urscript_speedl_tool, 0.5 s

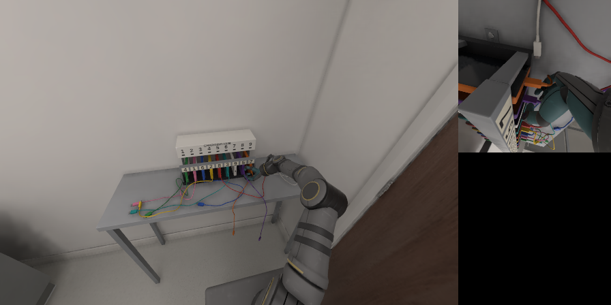R 79 586 620, -91 7 42, -1 98 -18, 12, tips 15 23 90, 14 58 91, 5 36 63. Base. Camera 1504, 0 59 81, 100 0 0

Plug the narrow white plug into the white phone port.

speedl(in_tool([-0.025, -0.086, -0.042, -0.03, -0.06, -0.09]), a=5)
rq_move(218)
set_thumb([0.000, 0.000, 0.000])
set_index([0.000, -0.003, -0.001])
set_middle([0.000, 0.000, -0.002])
set_base([0.000, 0.000, 0.000])
